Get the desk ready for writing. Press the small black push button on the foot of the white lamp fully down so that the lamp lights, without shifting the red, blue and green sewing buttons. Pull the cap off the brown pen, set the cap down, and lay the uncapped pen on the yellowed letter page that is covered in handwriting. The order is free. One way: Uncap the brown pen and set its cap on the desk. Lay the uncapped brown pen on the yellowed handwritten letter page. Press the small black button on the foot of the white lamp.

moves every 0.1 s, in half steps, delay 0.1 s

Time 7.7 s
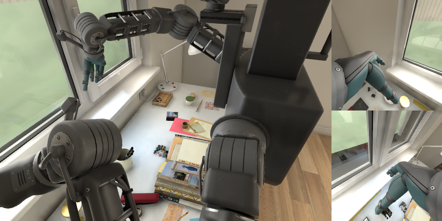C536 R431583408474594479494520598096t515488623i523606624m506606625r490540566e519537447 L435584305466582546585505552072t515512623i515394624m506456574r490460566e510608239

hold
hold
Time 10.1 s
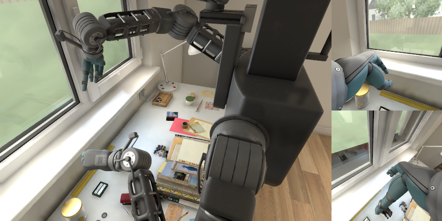C536 R431583408474594479494520598096t515488623i523606624m506606625r490540566e518538446 L438638366456571555590536526013t515473624i515434625m506456574r490460566e512642265

L594508557480498507500e522542569
L596506551480498505500e526540571
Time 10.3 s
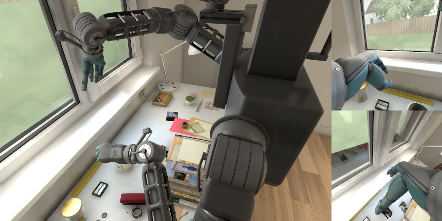C536 R431582408474594479494520598096t515488623i523606624m506606625r490540566e518537446 L448640373454574549589540523014t515473624i516433625m506456574r490460566e514647273

L599504549482496505500e530538575
L597504547482494503500e532532579
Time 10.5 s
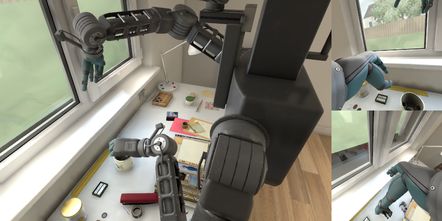C536 R431583408474594479494520598096t515488623i523606624m506606625r490540566e518537446 L458640379451576543587544521014t515474624i516433625m506456574r490460566e517651280

L589510543480492501500e534526577
L555520534482492499500e524518559
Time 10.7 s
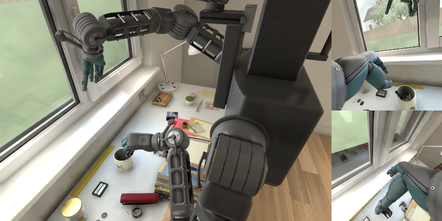C536 R431583408474594479494520598096t515488623i523606624m506606625r490540566e518537446 L469641384449578537586547520014t515474624i516433625m506456574r490460566e520655289

L519528525488494500500
L500520512
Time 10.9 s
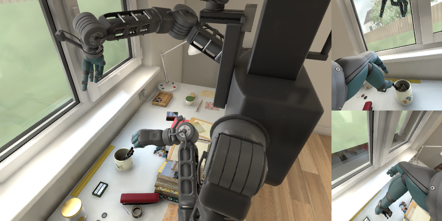C536 R431583408474594479494520598096t515488623i523606624m506606625r490540566e518537446 L476643388448580530585548519014t515474624i516433625m506456574r490460566e523657296

L498508502498500498500
hold
